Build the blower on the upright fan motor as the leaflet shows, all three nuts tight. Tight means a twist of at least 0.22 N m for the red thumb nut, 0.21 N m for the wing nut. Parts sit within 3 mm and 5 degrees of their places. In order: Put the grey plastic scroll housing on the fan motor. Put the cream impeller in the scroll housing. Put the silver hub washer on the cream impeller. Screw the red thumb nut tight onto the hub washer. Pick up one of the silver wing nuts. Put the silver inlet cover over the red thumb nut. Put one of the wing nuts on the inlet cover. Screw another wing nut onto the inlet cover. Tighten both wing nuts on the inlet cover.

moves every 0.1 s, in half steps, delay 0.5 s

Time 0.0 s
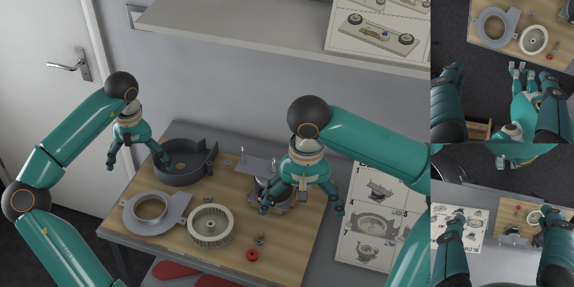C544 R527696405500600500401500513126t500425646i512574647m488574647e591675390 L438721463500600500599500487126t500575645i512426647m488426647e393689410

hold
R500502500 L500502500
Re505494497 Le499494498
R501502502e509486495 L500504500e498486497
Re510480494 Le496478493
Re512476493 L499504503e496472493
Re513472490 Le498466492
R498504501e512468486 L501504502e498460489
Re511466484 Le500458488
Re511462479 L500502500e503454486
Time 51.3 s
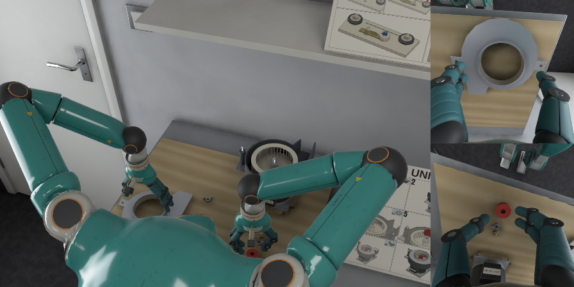C544 R506784444500600500400500506043t500469645i512530647m488530647e573696427 L431780486500600500408500538126t500573646i512427647m488427647e369680480

R503522501
R502530499
R500532500
R500530500
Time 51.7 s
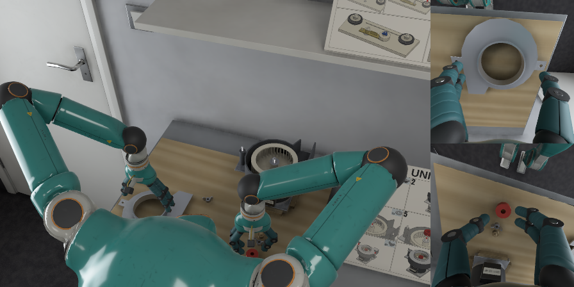C544 R506784444500600500400500506043t500469645i512530647m488530647e573696427 L431780486500600500408500538126t500575645i512426646m488426646e369680480

R500520500
hold
hold
Rt500505500i500495500m500495500
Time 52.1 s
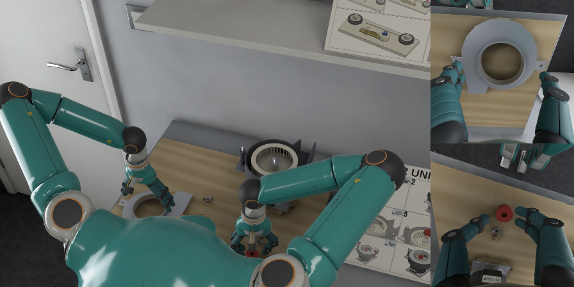C544 R506790444500600500400500506043t500469645i512530647m488530647e573700429 L431780486500600500408500538126t500575645i512426646m488426646e369680480

hold
Ri500495500m500495500
Rt500505500i500495500m500495500
Rt500504500i500495500m500495500
Rt500504500i500495500m500494500
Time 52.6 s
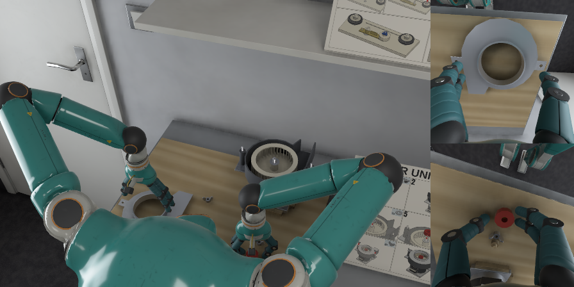C544 R506793444500600500400500506043t500469645i512530647m488530647e573702429 L431780486500600500408500538126t500575645i512426646m488426646e369680480

Rt500504500i500495500m500494500
Rt500501500i500499500m500499500
Rt500505499i500497499m500496499
Rt500509497i500494498m500493497
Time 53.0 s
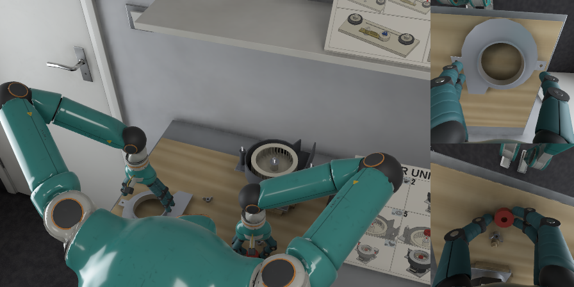C544 R506792444500600500400500506031t500476645i512524647m488524647e573702429 L431780486500600500408500538126t500575645i512426646m488426646e369680480

Rt500512496i500492497m500491497
R500498500t500511496
R500492500t500512496i500491497m500491497
R500484500i500492498
R500478500
R500476500
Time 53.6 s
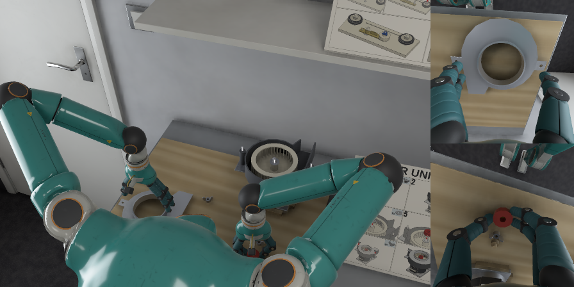C544 R506792444500600500400500506026t500478645i512521647m488521647e573702429 L431780486500600500408500538126t500575645i512426646m488426646e369680480

R500478500
R500486500
hold
hold
